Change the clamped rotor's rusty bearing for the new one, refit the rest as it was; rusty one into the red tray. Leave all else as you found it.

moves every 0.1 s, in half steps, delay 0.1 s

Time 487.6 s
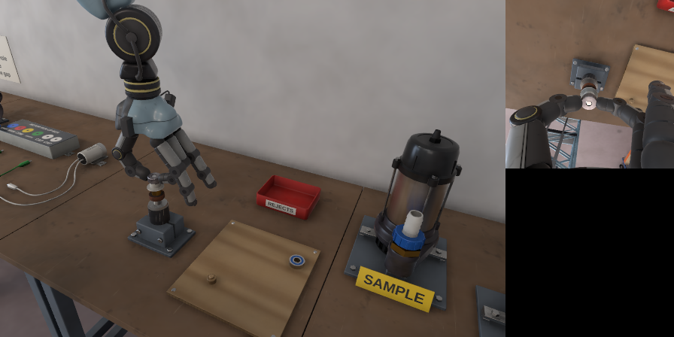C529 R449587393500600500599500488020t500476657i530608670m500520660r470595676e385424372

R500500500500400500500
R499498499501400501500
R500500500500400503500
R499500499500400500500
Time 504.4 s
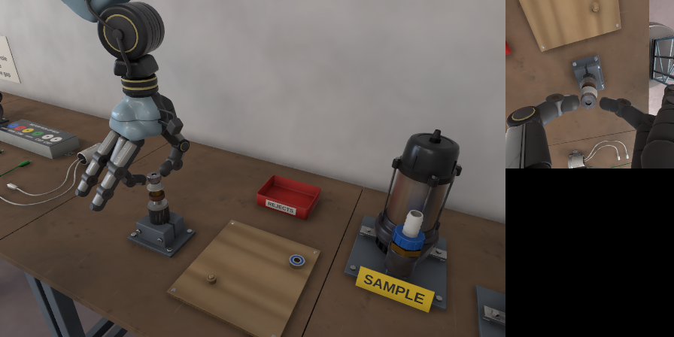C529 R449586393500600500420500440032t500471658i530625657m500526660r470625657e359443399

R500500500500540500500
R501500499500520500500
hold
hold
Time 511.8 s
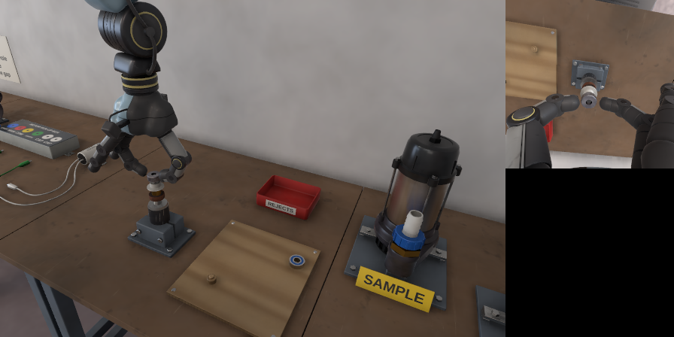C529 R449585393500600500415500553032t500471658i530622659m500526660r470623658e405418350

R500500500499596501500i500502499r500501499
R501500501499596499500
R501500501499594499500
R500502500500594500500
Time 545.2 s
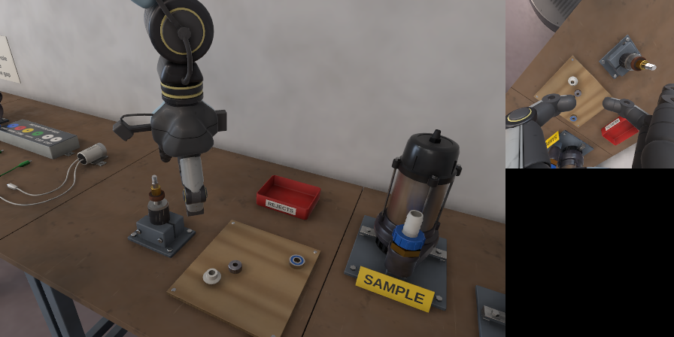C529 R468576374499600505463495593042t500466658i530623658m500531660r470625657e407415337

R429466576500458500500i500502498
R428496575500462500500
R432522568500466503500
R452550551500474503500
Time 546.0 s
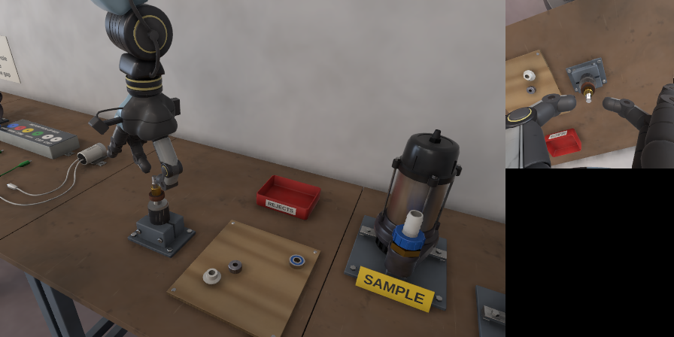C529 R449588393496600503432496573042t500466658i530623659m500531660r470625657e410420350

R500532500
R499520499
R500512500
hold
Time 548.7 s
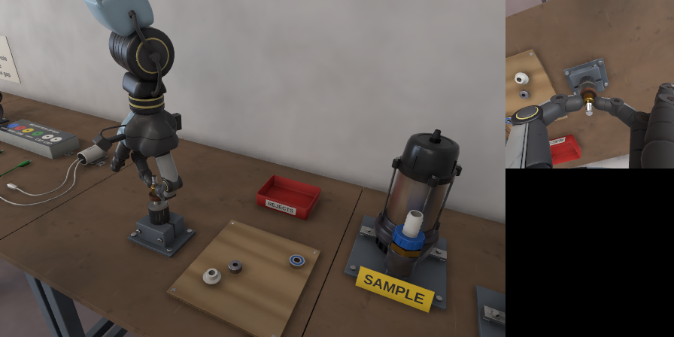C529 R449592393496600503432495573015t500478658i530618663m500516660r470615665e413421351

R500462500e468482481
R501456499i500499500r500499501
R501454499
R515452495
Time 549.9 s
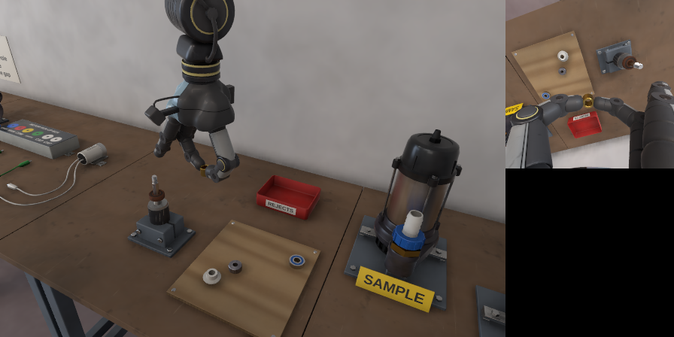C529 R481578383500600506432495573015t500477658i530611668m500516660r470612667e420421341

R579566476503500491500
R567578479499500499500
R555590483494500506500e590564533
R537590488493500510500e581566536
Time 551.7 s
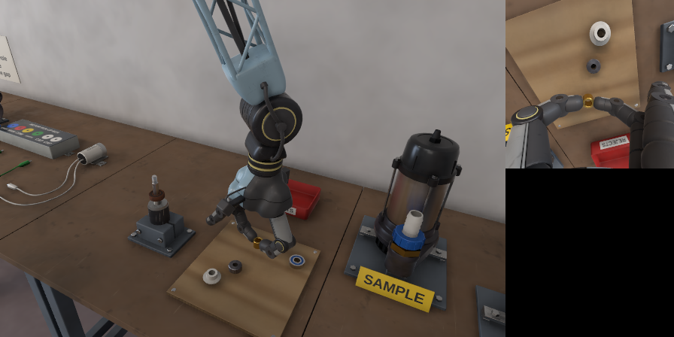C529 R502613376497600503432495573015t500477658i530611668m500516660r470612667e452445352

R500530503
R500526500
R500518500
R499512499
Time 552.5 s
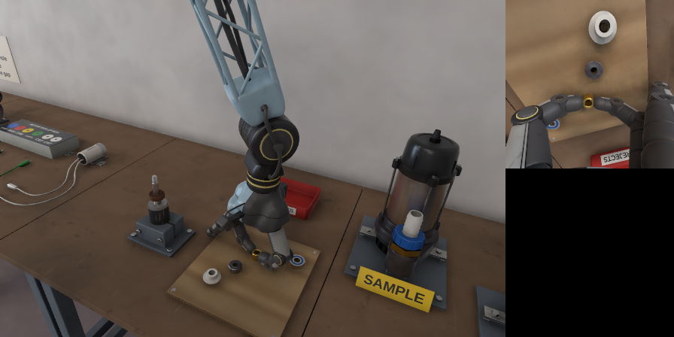C529 R502621376497600503432495573015t500477658i530611668m500516660r470612667e456449353

hold
Rt500501500i500505496m500497499
Ri500502499m500499500
R500500500500498500500t500499500i500501500m500501500
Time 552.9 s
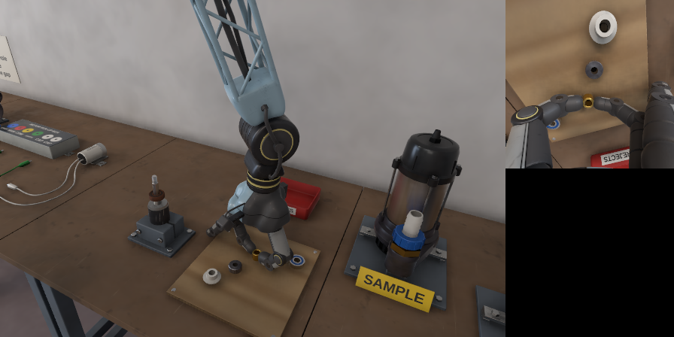C529 R502621376497600503432495573015t500477658i530611668m500516660r470612667e456449353

hold
Rt500499500m500501500
R500498500t500498500m500501500
R500492500t500496500m500503500
R500484500t500493500i500505496m500508500r500504497
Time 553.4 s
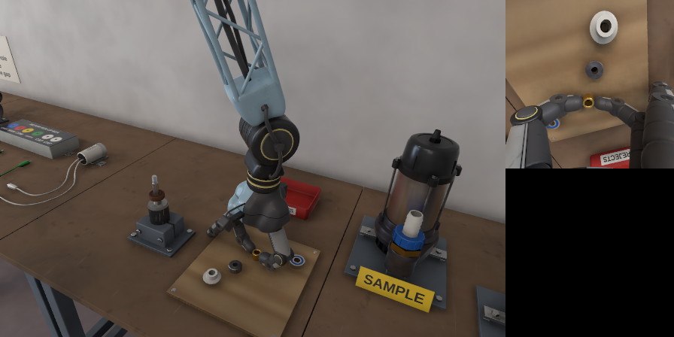C529 R502620376497600503431495572019t500476658i530611668m500517661r470612667e455449353

R497474500t500491500i500508494m500511499r500508494
R497462500t500490501i500510492m500512499r500509493
R494438503503500494500t500493501i500509493m500509500r500508494
R487416505504502490500t500497500r500505496
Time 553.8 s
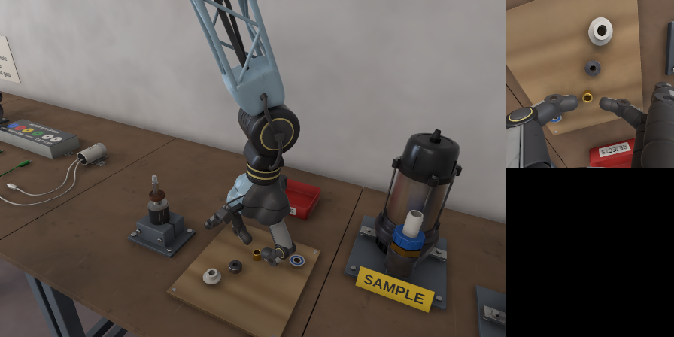C529 R501614377497600504431495572040t500466658i530618663m500529660r470620661e450442350

R473404508507502487500t500500499i500505495
R461404512507500487500i500504496r500501499
R445410517r500502498e402436484
R433418521499500501500
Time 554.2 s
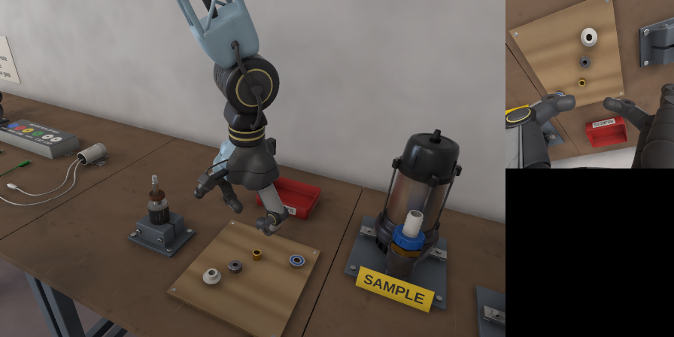C529 R495593379507599508431498572044t500465657i530623658m500533660r470623659e430427345

R421430527495500509500
R416440527492500514500r500503497
R407454530490500513500
R402468533493500510500
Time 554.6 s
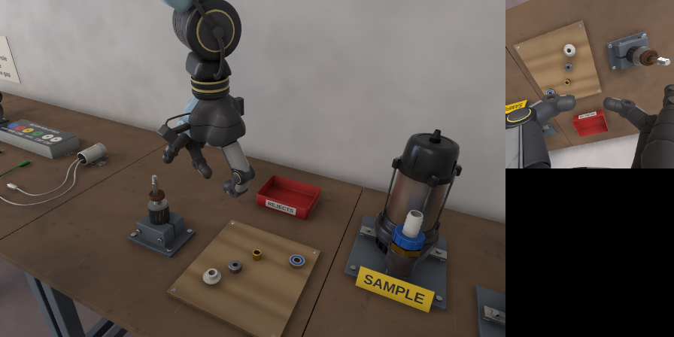C529 R477578384501600505431497573044t500465657i530624657m500533660r470622659e413419343

R397484532
R399500530497502503500
R414524526
R435544521
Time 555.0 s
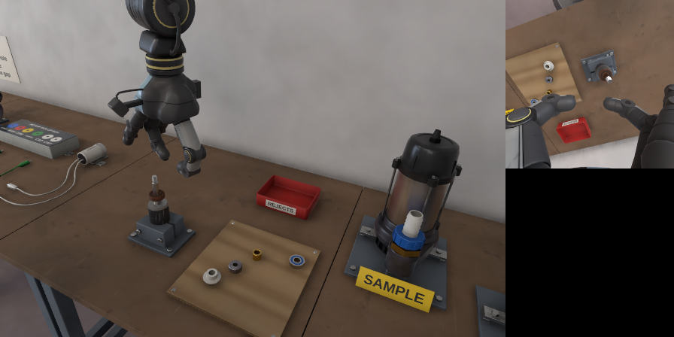C529 R455576391499600502432497573044t500465657i530624657m500533660r470622659e403416344

R466558512
R489560503
R500560500
R500556500
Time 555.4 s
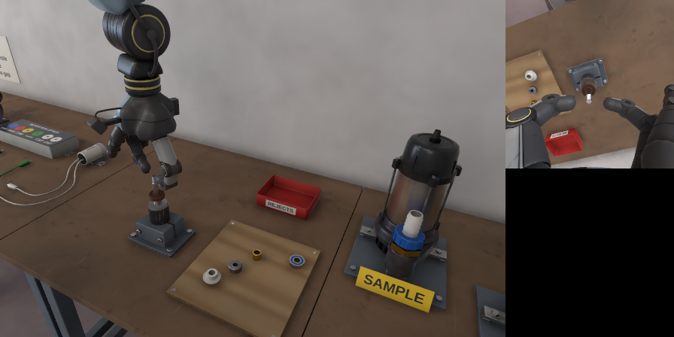C529 R449589393498600501432497573044t500465657i530624657m500533660r470622659e410421352

R499544499
R499530499
R501518499
R500512500
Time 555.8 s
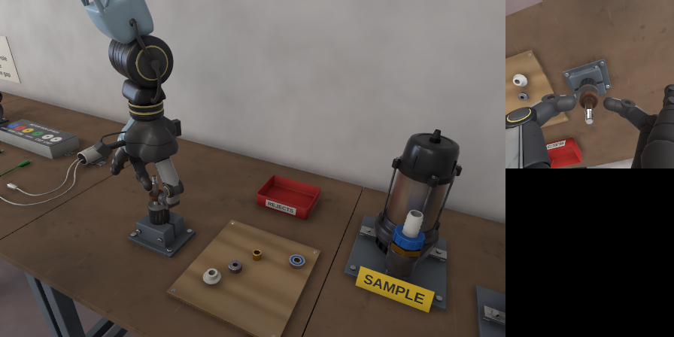C529 R449597393498600502432497573044t500465657i530624657m500533660r470622659e416424357

hold
hold
hold
hold
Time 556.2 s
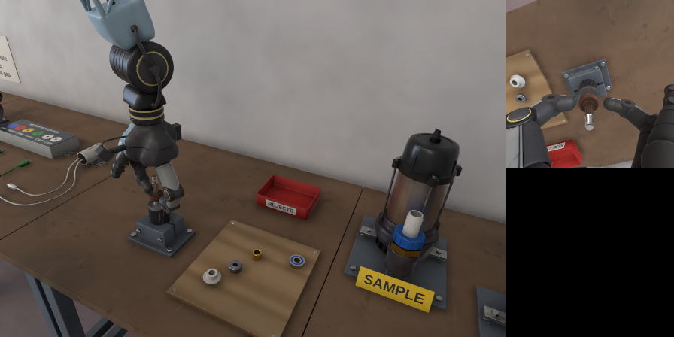C529 R449598393498600502432497573044t500465657i530624657m500533660r470622659e416425357

hold
R501500499500498500500t500505500m500496500r500502498
Rt500506500m500495500
R500500500500498500500t500506500m500495500
Rm500495500r500503497
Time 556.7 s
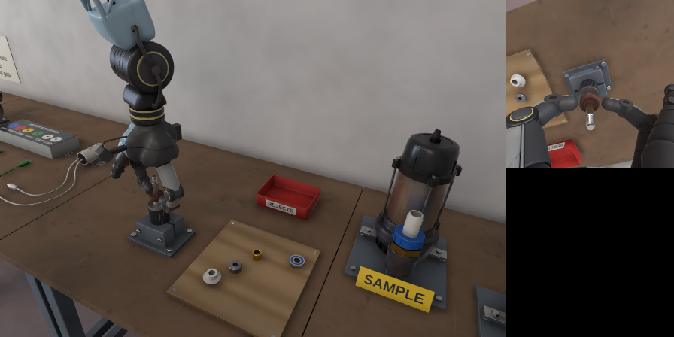C529 R449598393498600502431497572035t500470657i530624657m500528660r470621660e416425357

Rt500503500m500495500
Rm500495500
Rt500498500m500495500
Rt500502499i500499501m500494498
Rt500511495i500495505m500481490r500501499
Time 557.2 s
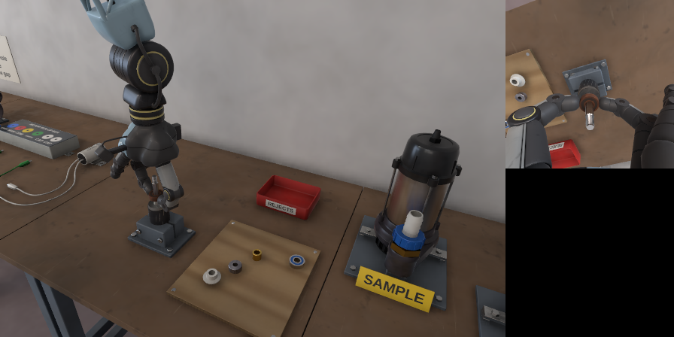C529 R449598393498600502431497572029t500471658i530624657m500523660r470621661e416425357

Rt500520489i500493506m500470480r500497502
Rt500522488i500493506m500467477r500494505
Rt500523488i500492506m500466477r500493505
Ri500492506m500466478r500495503
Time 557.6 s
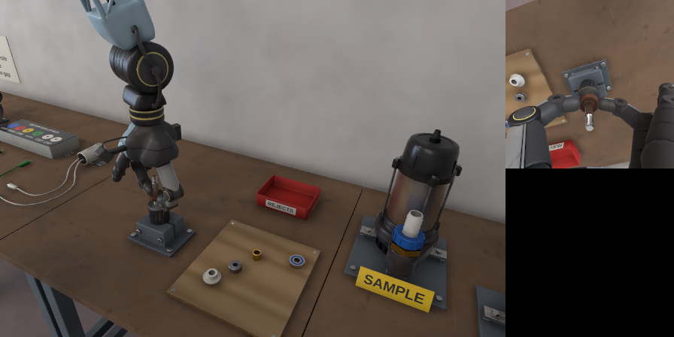C529 R449599393498600502431497572024t500474656i530617663m500521659r470614666e416425357

Ri500492506r500496503
R499496499i500492505r500493504
R499492499500502500500i500493504
R500486500i500495503m500465477r500497502
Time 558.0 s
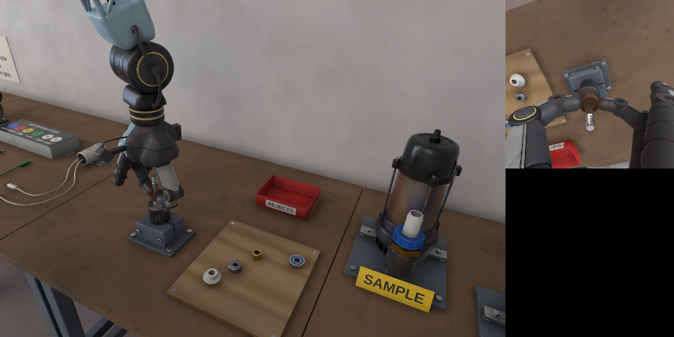C529 R449598393498600502431497572024t500475657i530607670m500522659r470606671e416425357

R500480500i500494503r500496502
R500472500
R500466500
R500456500i500495502m500465476r500497501
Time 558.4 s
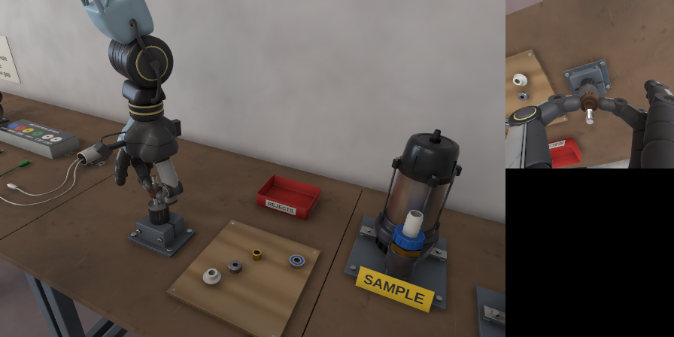C529 R449595393498600502432497573024t500475657i530601674m500521660r470601674e413422354

R501456499i500495502r500497501
R501466499i500495502r500496502
R500478500r500496502
R500490500
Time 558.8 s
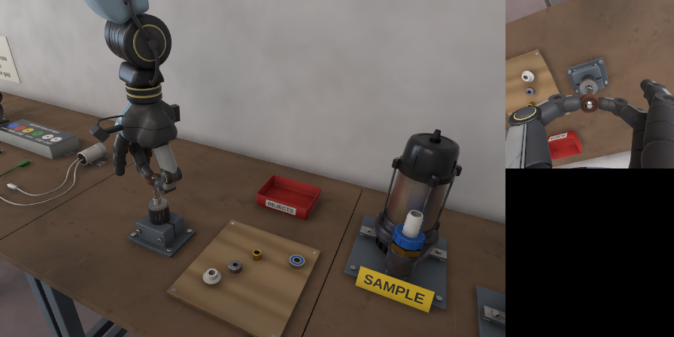C529 R449587393498600502432497573023t500475657i530595676m500522660r470597675e408419349

R500498500
R500506500
hold
hold
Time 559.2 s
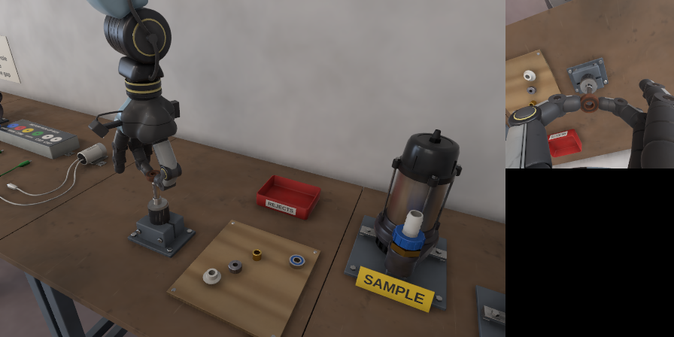C529 R449587393498600502432497573023t500475657i530595676m500522660r470595676e409419350

R500496500
R500492500
R500488500e486494497
R499484499
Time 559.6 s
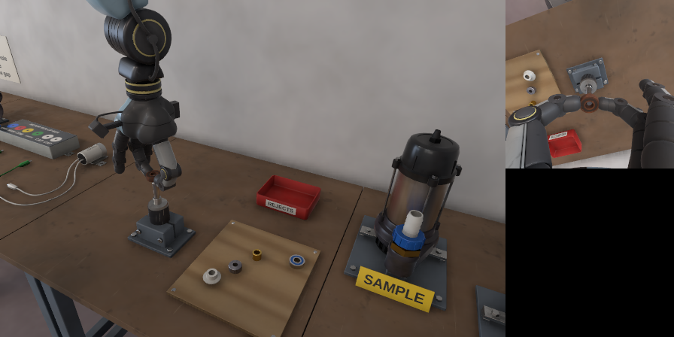C529 R449586393498600502432497573023t500475657i530595676m500522660r470595676e407419349

R499486499
R501490499
R501494501
hold
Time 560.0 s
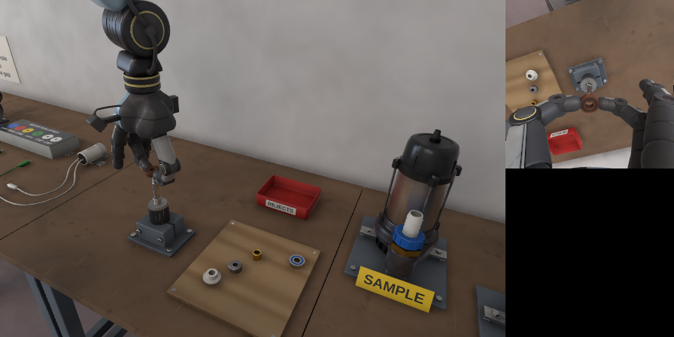C529 R449584393498600502432497573023t500475657i530595676m500522660r470595676e405418348

hold
hold
R504490501501500499500t500519490i500499501m500468479r500498500
R510480504501498499500t500515493i500497501m500473484r500497501
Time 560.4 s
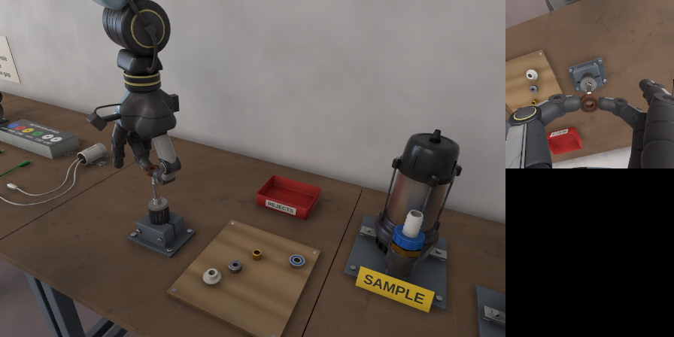C529 R449583393498600502432497573024t500475657i530594676m500522660r470594677e405417347

R526476514503494500500t500512495i500495502m500478488r500496501
R544476526504488498500t500509497m500483491
R567480540510482496500t500506498i500499500m500487494r500499501
R583486549517474491500t500506498i500502499m500489495r500502500
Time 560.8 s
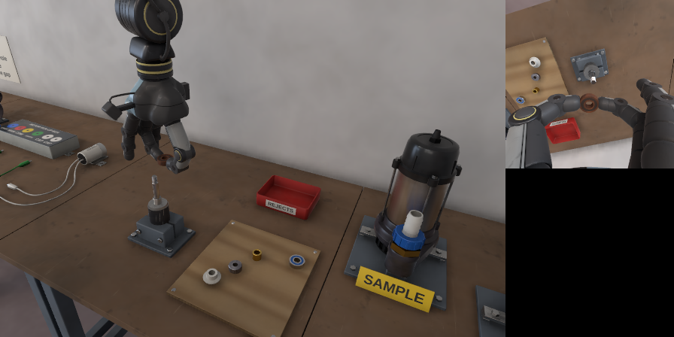C529 R459578399499600506425496566025t500474658i530590678m500522660r470591678e407418346

R587494548521472487500t500505498i500503499m500490495r500502499
R580500544522470483500t500505498i500503499m500491496r500502499
R573502542522470483500t500504498m500492496e549514486
R567506540522470485500e559520482
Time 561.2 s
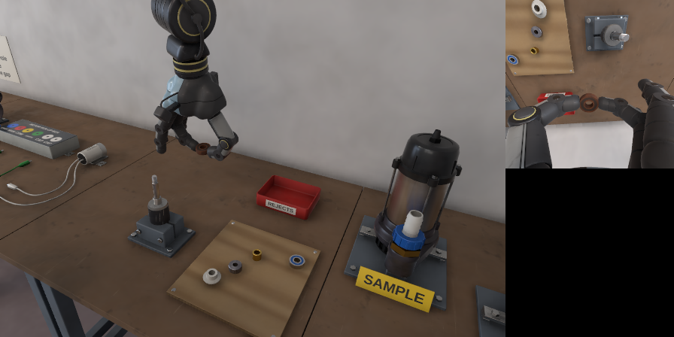C529 R476577409507597521412496547026t500473658i530593677m500522660r470593677e418421344

R566510538520470488500
R569514538517470491500i500501500m500493496
R576520542515466495500m500493497
R579526545514462500500
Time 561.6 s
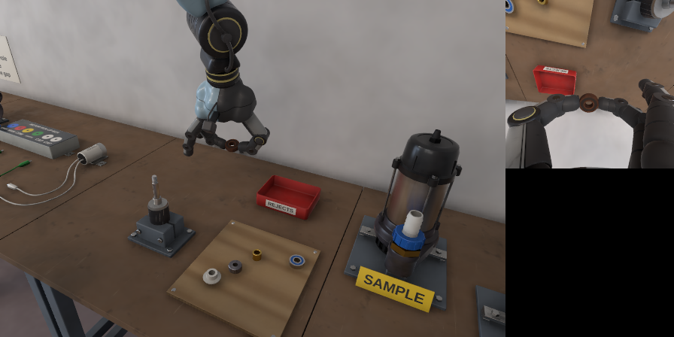C529 R491580418506594534403497525026t500473658i530594677m500522660r470594677e435428339

R577530544510462507500
R573534542505466513500t500504499
R569544541505470513500m500493497e596588512
R566554538506472511500
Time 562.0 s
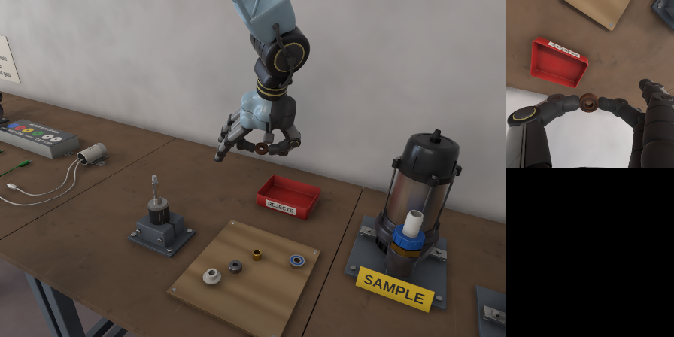C529 R507588427489592537401489498026t500473658i530594677m500522660r470594677e458445339

R557558533506474508500
R543564525506480506500e579596490
R529560516507486504500e569586472
R513546507507492501500e548560474
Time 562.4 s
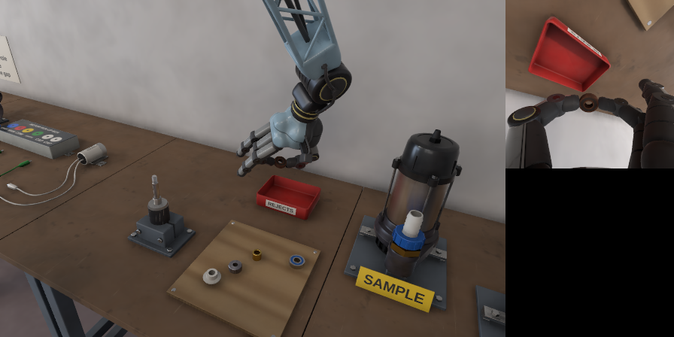C529 R517601433477590538403483482026t500473658i530594677m500522660r470594677e475466338

R503530503504496498500e525534483
R499516501e515520487
R500510500500500500500e510512490
Re504506496
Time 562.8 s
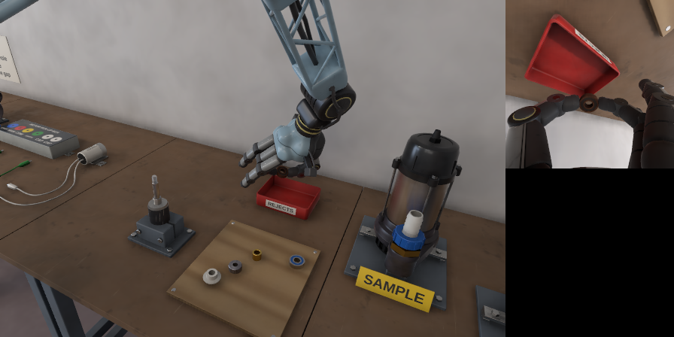C529 R518606433477589539404484479026t500473658i530594677m500522660r470594677e479472335

hold
hold
hold
hold
R501510496t500504498i500501499m500494497r500502499
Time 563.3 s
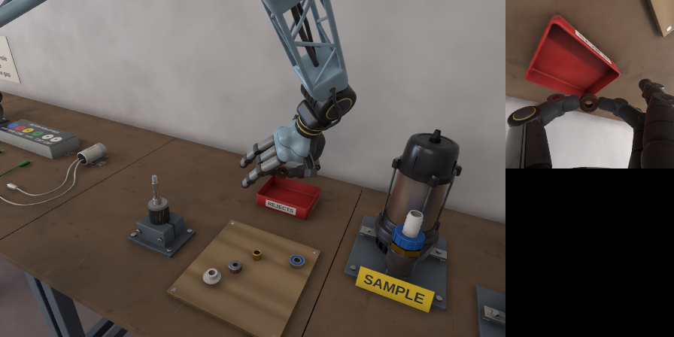C529 R518606433477589539404484479026t500473658i530594677m500522660r470594677e479472335

R504522493t500503498i500504498m500495498r500504498e515520487
R507532493t500503499i500507496m500496499r500508496e522532480
R506536494t500502499i500509495m500497499r500510495e524538478
R501538499i500510495r500510495e522540480
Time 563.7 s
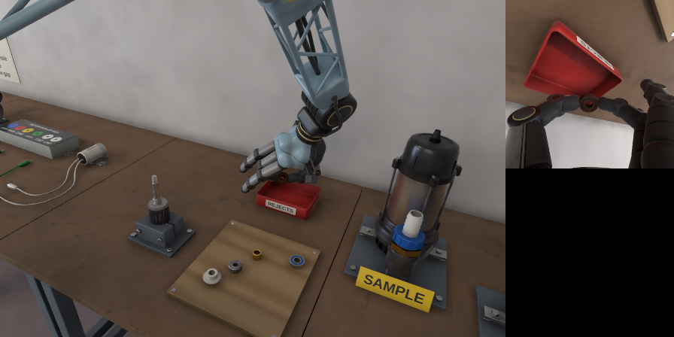C529 R519611432476589539404483479027t500472658i530599674m500523661r470599674e483478332

R501536499i500509495r500509495
R500528500i500508495r500507495
R499520501i500506496r500506496
R500514500i500505497r500505496
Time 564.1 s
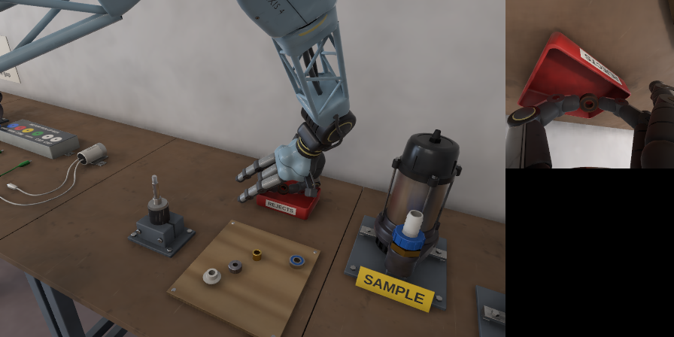C529 R519618432476589539404483479027t500472658i530610668m500523661r470610668e486483331

R500508500t500501500i500504497r500504497
R500502500i500503498r500503498
Rm500497499r500503498
Ri500502499
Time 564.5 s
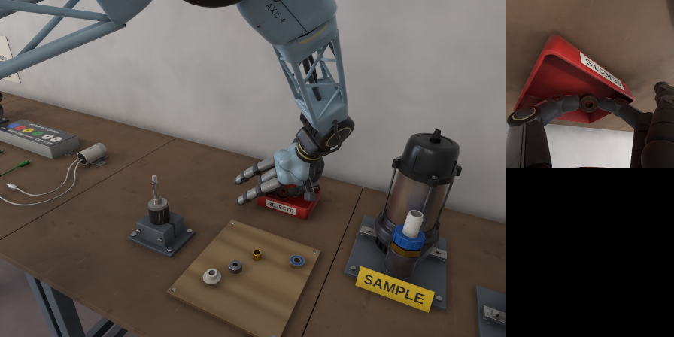C529 R519620432477589539404484479027t500472658i530615665m500523661r470615664e486484331

Rt500502499i500501499
Rt500501499m500498499
Rt500501500m500499500
R500500500500498500500t500499500i500500501m500501500
hold
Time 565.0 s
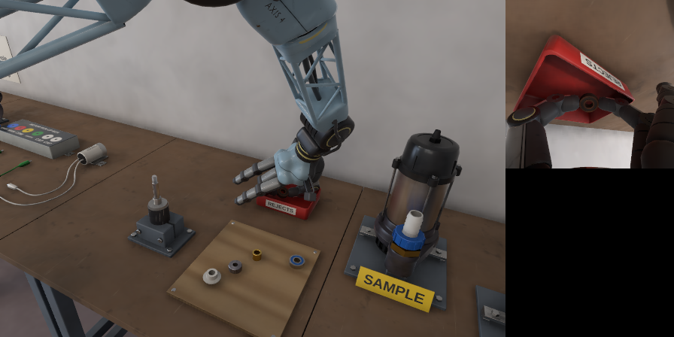C529 R519620431476589539404484479029t500472659i530617663m500524661r470616664e486484331

Rt500499500i500499501m500501500
Rt500498500m500501500
R499496499t500496500m500503500
R500492500i500505496m500506499r500504497
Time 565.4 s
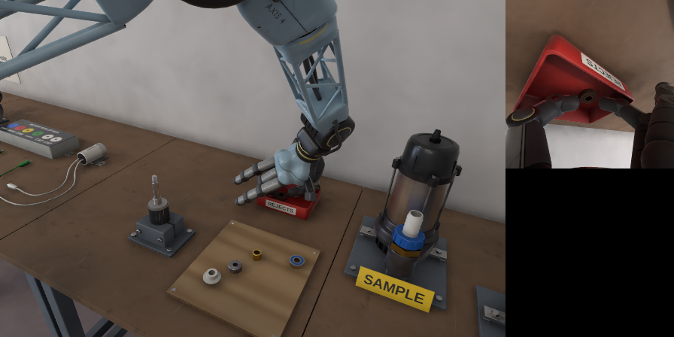C529 R519620431476589539404484479032t500470658i530616665m500525661r470616664e486484331

R500484500t500498500i500507494m500505499r500506495
R500472500i500507494m500503499r500507495
R500462497r500505496
R498452487499506499500i500503498
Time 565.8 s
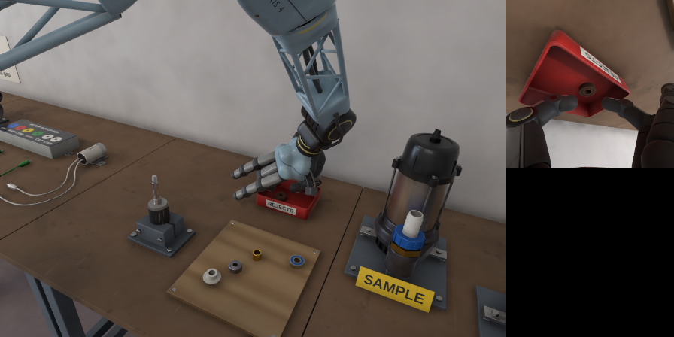C529 R519614431476589539404484479039t500468658i530623659m500530660r470624657e485481330

R501448473496516496500
R503456445493532493500t500501500r500504496e464426463
R504468421493546487500i500500499r500503497e455418454
R504480412494554483500i500502498
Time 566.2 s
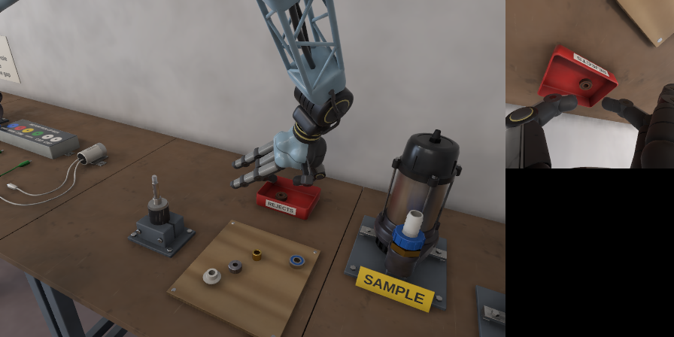C529 R520605420491592539401489502038t500468658i530622659m500530660r470621660e477465323

R503486416495558482500i500503497r500503497
R502494419495562485500i500503497r500503497
R504498415495566487500i500504496
R505500414491566497500r500503497
